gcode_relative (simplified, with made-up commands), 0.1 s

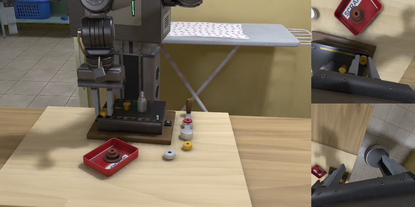R 457 -192 1138, 1 1 -100, -73 -68 -1, 110. L 568 130 961, 0 1 -100, 13 -99 -1, 22. Base. Camera 1326 458 1390, -87 -22 -45, -25 97 1

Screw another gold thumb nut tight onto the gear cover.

T2 G91 G1 X0.0 Y0.0 Z0.0 A0.0 B0.0 C-5.7 S0.3
